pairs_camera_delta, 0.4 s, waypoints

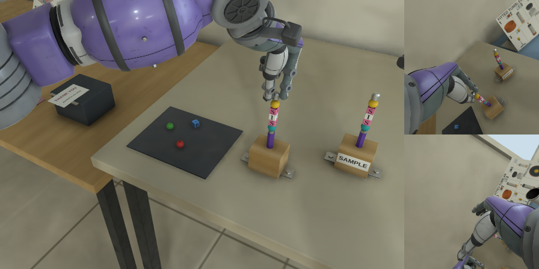R 236 -71 332, -34 -69 65, 94 -17 31, 96, tips 15 -12 123, 21 106 124, 4 106 125, -13 107 122. L 122 -70 593, 5 75 66, -65 52 -55, 0, tips 6 -36 125, 25 -52 126, 6 -45 75, -10 -41 66. Camera 500, -3 -76 -64

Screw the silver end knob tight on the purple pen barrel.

R: position x=+0 y=+0 z=+1 | L: position x=+0 y=+0 z=+1 grip=+8 thumb thumb_x=+8 thumb_y=+7 thumb_z=-1 index index_x=-7 index_y=-9 index_z=+0 middle middle_x=+0 middle_y=+0 middle_z=+0 ring ring_x=+0 ring_y=+0 ring_z=-1
